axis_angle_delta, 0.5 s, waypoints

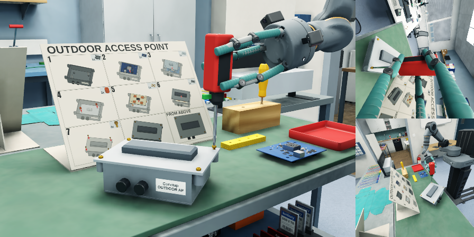R 437 211 244, 17 96 -22, -46 28 84, 60. Camera -75 696 314, 77 -59 -24, -60 -80 1

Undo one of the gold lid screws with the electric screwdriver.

position: -2.3 3.7 2.1; rotation: -0.72 0.64 -0.26 0.8; gripper: 4.5
